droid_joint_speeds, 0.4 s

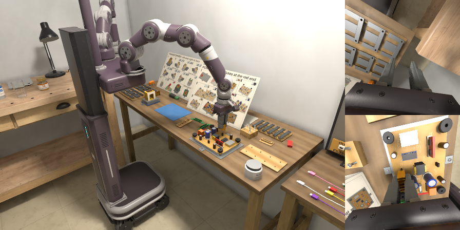R joints 56 55 30 62 0 33 -146, 322 -574 83, 0 1 -100, -100 0 0, 15. L joints 52 40 8 128 -1 4 -33, 241 420 158, -1 -1 -100, -30 95 0, 34. Torso joints 803. Base. Camera -451 -1230 678, 51 72 -47, 80 -60 -5

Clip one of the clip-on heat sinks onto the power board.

[-0.01, 0.07, -0.02, -0.06, -0.04, -0.01, 0.05, 1.00, 0.00, 0.00, 0.00, 0.00, 0.00, 0.00, 0.00, 0.64, 0.000, 0.000, 0.000, 0.000]
